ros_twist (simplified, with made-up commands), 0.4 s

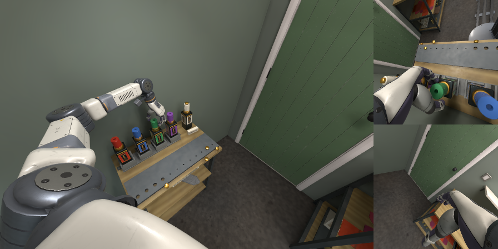R 427 -456 392, 0 0 -100, 100 0 0, 96, tips 15 -12 123, 21 106 124, 4 106 125, -13 107 122, -28 104 102. L 508 512 233, -15 35 -93, -36 85 38, 48, tips 15 -15 124, 24 -79 126, 6 -78 126, -10 -41 65, -22 -39 59. Base. Head 32 44. Camera 120 44 765, 61 38 -69, 53 -85 0

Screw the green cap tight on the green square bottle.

right_twist: {linear: {x: 0.000, y: 0.000, z: 0.000}, angular: {x: 0.00, y: 0.00, z: 0.00}}
right_gripper: {position: 0.096}
right_thumb: {thumb_x: 0.000, thumb_y: 0.000, thumb_z: 0.000}
right_index: {index_x: 0.000, index_y: 0.000, index_z: 0.000}
right_middle: {middle_x: 0.000, middle_y: 0.000, middle_z: 0.000}
right_ring: {ring_x: 0.000, ring_y: 0.000, ring_z: 0.000}
right_little: {little_x: 0.000, little_y: 0.000, little_z: 0.000}
left_twist: {linear: {x: 0.000, y: 0.006, z: -0.001}, angular: {x: 0.01, y: 0.00, z: 2.13}}
left_gripper: {position: 0.048}
left_thumb: {thumb_x: 0.000, thumb_y: 0.000, thumb_z: 0.000}
left_index: {index_x: 0.000, index_y: 0.003, index_z: 0.000}
left_middle: {middle_x: 0.000, middle_y: 0.000, middle_z: 0.000}
left_ring: {ring_x: 0.000, ring_y: 0.001, ring_z: 0.003}
left_little: {little_x: 0.000, little_y: 0.000, little_z: 0.000}
cmd_vel: {linear: {x: 0.000, y: 0.000}, angular: {z: 0.000}}
head: {pan: 0.00, tilt: 0.00}
